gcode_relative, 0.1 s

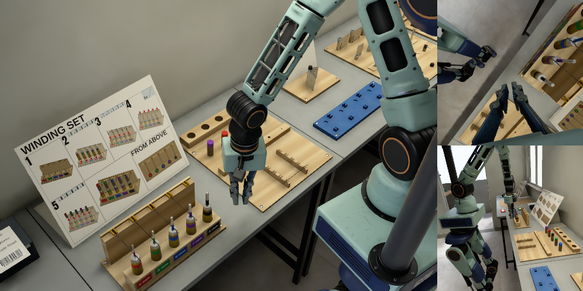R 301 211 130, 0 0 -100, 46 89 0, 12. Base. Camera -303 677 1049, 60 -39 -70, -54 -84 1

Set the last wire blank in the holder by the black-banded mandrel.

G91 G1 X1.9 Y-12.4 Z-3.7 A0.2 B0.0 C-4.0 S12.0
